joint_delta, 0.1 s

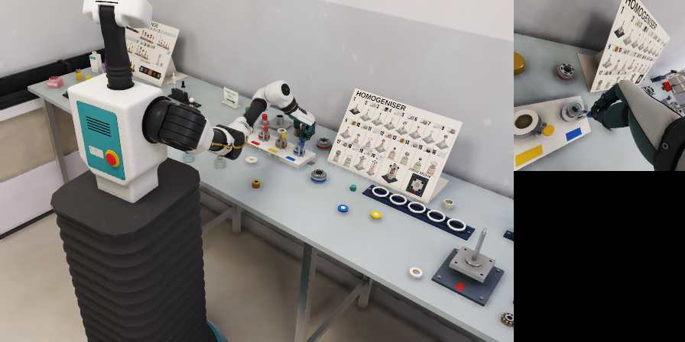R joints 51 -9 52 -38 -82 58, 659 -225 115, 0 0 -100, 59 -81 0, 0, tips 15 42 124, 23 50 125, 6 50 125, -10 42 57, -21 41 52. Torso joints 391. Base. Camera -822 -894 1017, 72 42 -55, 52 -86 2

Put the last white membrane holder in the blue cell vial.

R498500506500497497501t501507498i499498499m500497498r500499502l500500501 B500500500
